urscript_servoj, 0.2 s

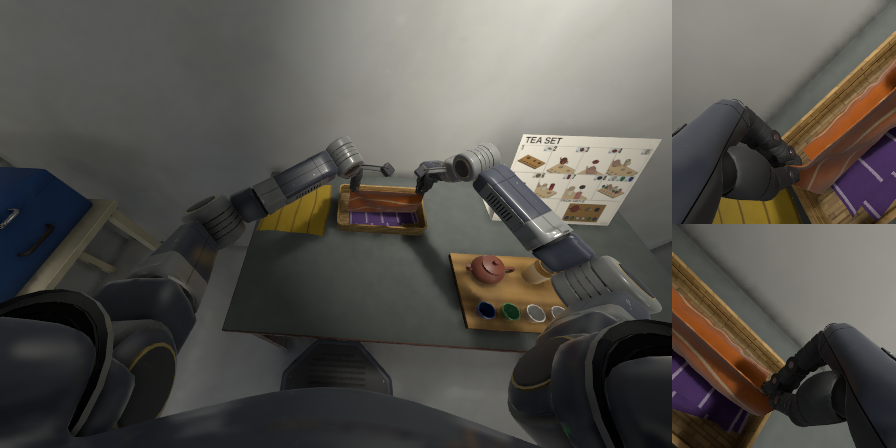R joints 49 63 -78 80 51 -60 18, 609 -245 160, 0 0 -100, 98 18 0, 0, tips 15 40 125, 25 46 124, 8 48 126, -10 43 56, -22 42 51. L joints 6 64 -70 67 32 -69 46, 612 -31 159, 0 0 -100, -98 20 0, 0, tips 15 -41 125, 23 -50 126, 6 -48 126, -10 -43 56, -22 -42 51. Torso joints 605. Base. Head 3 56. Camera 103 3 695, 56 3 -83, 5 -100 0
servoj([0.8634, 1.1045, -1.3617, 1.3895, 0.8849, -1.0497, 0.3070]) # right
rq_move(255) # right
set_thumb([0.015, 0.040, 0.125]) # right
set_index([0.025, 0.046, 0.124]) # right
set_middle([0.008, 0.048, 0.126]) # right
set_ring([-0.010, 0.043, 0.056]) # right
set_little([-0.022, 0.042, 0.051]) # right
servoj([0.1078, 1.1088, -1.2299, 1.1636, 0.5554, -1.2017, 0.8108]) # left
rq_move(255) # left
set_thumb([0.015, -0.041, 0.125]) # left
set_index([0.023, -0.050, 0.126]) # left
set_middle([0.006, -0.048, 0.126]) # left
set_ring([-0.010, -0.043, 0.056]) # left
set_little([-0.022, -0.042, 0.051]) # left
set_torso([0.605])
set_base([0.000, 0.000, 0.0000])
set_head([0.0501, 0.9763])

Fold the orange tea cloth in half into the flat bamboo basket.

servoj([0.8992, 1.0697, -1.3846, 1.4307, 0.8531, -1.0453, 0.3156]) # right
set_thumb([0.018, 0.064, 0.115]) # right
set_index([0.020, 0.037, 0.120]) # right
set_middle([0.004, 0.036, 0.119]) # right
servoj([0.1234, 1.0747, -1.2471, 1.2055, 0.5240, -1.2089, 0.8367]) # left
rq_move(254) # left
set_thumb([0.017, -0.064, 0.115]) # left
set_index([0.020, -0.038, 0.120]) # left
set_middle([0.005, -0.037, 0.119]) # left
set_ring([-0.010, -0.044, 0.055]) # left
set_little([-0.021, -0.041, 0.051]) # left
